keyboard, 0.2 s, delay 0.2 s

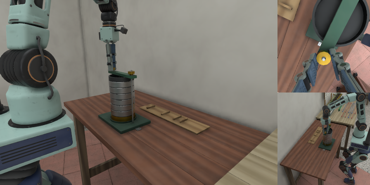R -136 107 870, 0 100 0, -22 0 -97, 28. Base. Camera 373, -1 27 96, 100 2 0

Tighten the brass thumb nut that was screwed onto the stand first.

> x28
